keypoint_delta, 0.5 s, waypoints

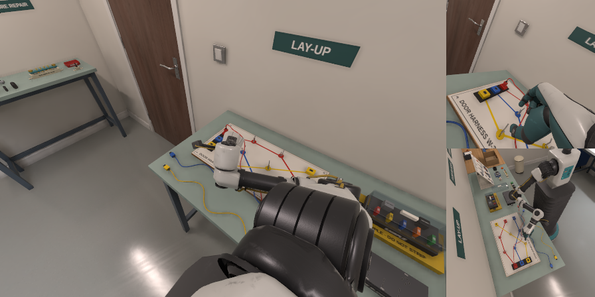R 17 536 521, -3 94 35, 26 -33 91, 24, tips 15 20 124, 15 74 125, 6 43 75, -10 40 66, -21 39 59. Base. Head -52 45. Camera 680, 0 72 70, 100 0 0

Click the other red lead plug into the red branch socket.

R553503413443478536476493510t500499500i500500500m500500500l500500500 E501500
